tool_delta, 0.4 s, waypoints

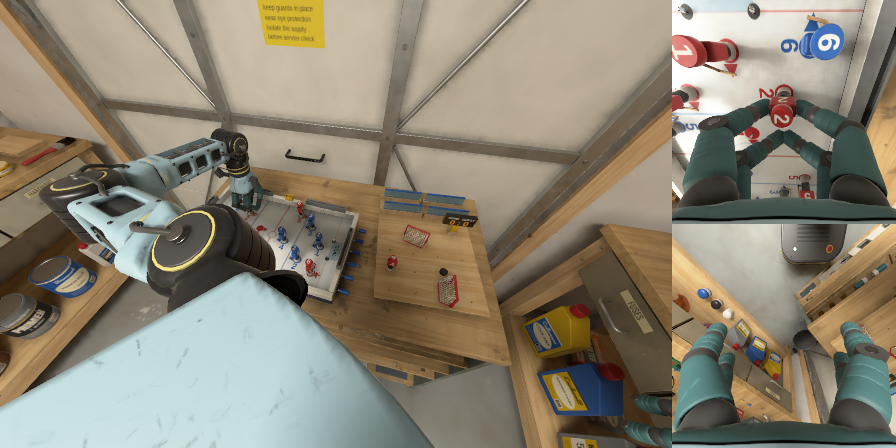R 367 313 -57, 0 100 0, -60 0 80, 112, tips 19 -66 131, 19 66 131, -19 66 131, -19 -66 131. L -278 530 525, -2 100 -3, 30 3 95, 18, tips 18 16 129, 19 -19 130, -19 -5 127, -19 5 127. Base. Head 53 50. Camera 602, 0 77 64, 100 0 0

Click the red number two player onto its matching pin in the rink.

R500501499 L500500501500498500495t500501500i500499500m500498500r500501500 B500500500 E499500
